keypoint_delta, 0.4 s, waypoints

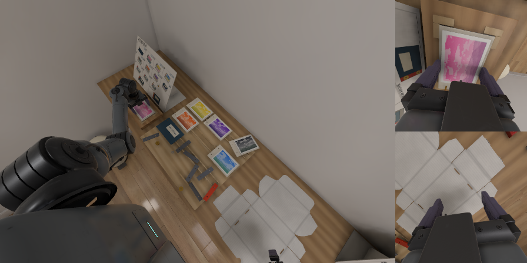R 310 735 -257, 33 94 4, 15 -2 -99, 94. L -370 816 535, -1 100 -1, -76 -1 -65, 94. Base. Head 47 66. Camera 867, 0 91 41, 100 0 0

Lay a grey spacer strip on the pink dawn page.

R500500500 L504442493542500521457500478 B500500500 E496500
